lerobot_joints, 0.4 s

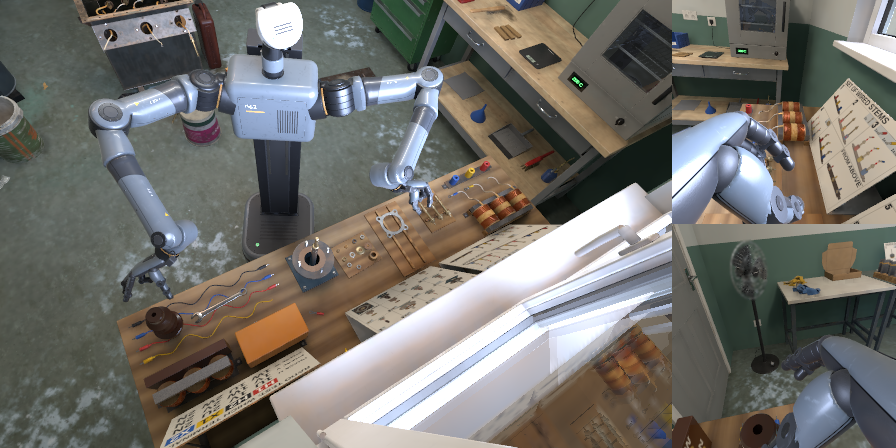R joints 93 68 -104 91 -129 72 -21, 675 -341 266, 65 1 -76, 0 -100 -1, 96, tips 17 -12 122, 29 105 124, 6 105 125, -13 40 67. L joints 115 120 -122 128 -130 104 -10, 382 519 329, 47 44 -77, 68 -73 0, 15, tips 17 -25 124, 25 -68 125, 6 -44 75, -13 -40 67. Torso joints 743. Base. Camera 987 66 1344, -46 13 -88, 4 99 12
{"right_j1.pos": 93.0, "right_j2.pos": 68.4, "right_j3.pos": -104.0, "right_j4.pos": 90.5, "right_j5.pos": -129.3, "right_j6.pos": 72.0, "right_j7.pos": -20.8, "right_grip.pos": 100, "right_thumb_x.pos": 16.9, "right_thumb_y.pos": -11.6, "right_thumb_z.pos": 122.3, "right_index_x.pos": 28.9, "right_index_y.pos": 104.8, "right_index_z.pos": 123.9, "right_middle_x.pos": 5.6, "right_middle_y.pos": 105.4, "right_middle_z.pos": 124.5, "right_ring_x.pos": -13.1, "right_ring_y.pos": 40.4, "right_ring_z.pos": 66.9, "left_j1.pos": 114.6, "left_j2.pos": 119.5, "left_j3.pos": -122.0, "left_j4.pos": 127.6, "left_j5.pos": -129.9, "left_j6.pos": 104.3, "left_j7.pos": -10.0, "left_grip.pos": 15, "left_thumb_x.pos": 16.7, "left_thumb_y.pos": -24.6, "left_thumb_z.pos": 123.6, "left_index_x.pos": 25.4, "left_index_y.pos": -68.2, "left_index_z.pos": 124.7, "left_middle_x.pos": 5.6, "left_middle_y.pos": -43.7, "left_middle_z.pos": 75.0, "left_ring_x.pos": -13.1, "left_ring_y.pos": -40.0, "left_ring_z.pos": 66.7, "t1.pos": 742.8, "forward.pos": 0.0, "left.pos": 0.0, "turn_left.pos": 0.0}

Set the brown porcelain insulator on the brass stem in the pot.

{"right_j1.pos": 91.2, "right_j2.pos": 67.1, "right_j3.pos": -104.3, "right_j4.pos": 89.7, "right_j5.pos": -130.6, "right_j6.pos": 71.2, "right_j7.pos": -19.1, "right_grip.pos": 82, "right_thumb_x.pos": 17.0, "right_thumb_y.pos": -0.3, "right_thumb_z.pos": 123.4, "right_index_x.pos": 28.1, "right_index_y.pos": 93.2, "right_index_z.pos": 124.8, "right_middle_x.pos": 5.6, "right_middle_y.pos": 93.6, "right_middle_z.pos": 124.5, "right_ring_x.pos": -12.9, "right_ring_y.pos": 39.7, "right_ring_z.pos": 67.0, "left_j1.pos": 114.6, "left_j2.pos": 119.6, "left_j3.pos": -122.0, "left_j4.pos": 127.6, "left_j5.pos": -130.0, "left_j6.pos": 104.3, "left_j7.pos": -10.0, "left_grip.pos": 16, "left_thumb_x.pos": 16.6, "left_thumb_y.pos": -24.7, "left_thumb_z.pos": 123.6, "left_index_x.pos": 25.0, "left_index_y.pos": -68.0, "left_index_z.pos": 124.6, "left_middle_x.pos": 5.6, "left_middle_y.pos": -43.7, "left_middle_z.pos": 75.1, "left_ring_x.pos": -13.3, "left_ring_y.pos": -39.9, "left_ring_z.pos": 66.0, "t1.pos": 742.9, "forward.pos": 0.0, "left.pos": 0.0, "turn_left.pos": 0.0}
